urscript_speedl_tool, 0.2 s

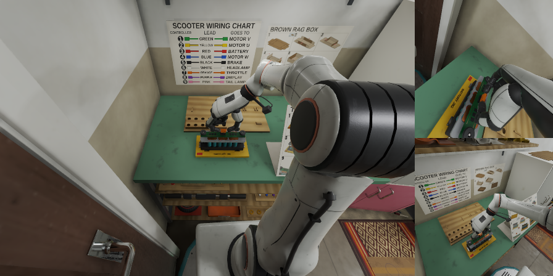R 71 526 505, 1 100 3, -100 1 0, 16, tips 24 40 154, 24 92 156, 9 62 97, -14 59 85, -31 56 77. Base. Camera 635, 0 75 66, 100 0 0

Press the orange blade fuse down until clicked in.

speedl(in_tool([-0.004, 0.001, -0.067, 0.00, 0.00, 0.00]), a=5)
rq_move(225)
set_thumb([0.000, 0.000, 0.000])
set_index([0.001, 0.005, 0.000])
set_middle([0.000, -0.003, 0.026])
set_ring([0.000, 0.002, 0.029])
set_little([0.000, 0.002, 0.008])
set_base([0.000, 0.000, 0.00])
